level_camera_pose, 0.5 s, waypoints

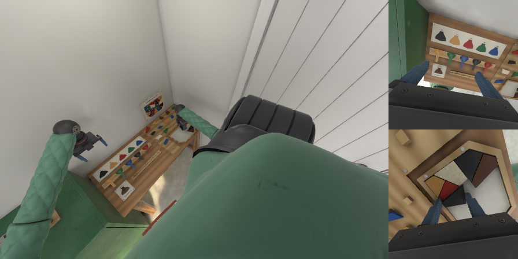R -102 911 723, 1 100 0, 57 0 -82, 57. L -560 668 346, 0 100 0, 57 0 82, 110. Base. Camera 931, 0 80 60, 100 0 0
R474728431501600500557500418057 L360667336500600500557500582110 B500500500

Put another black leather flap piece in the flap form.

R474728431501600500556500417061 L360667337
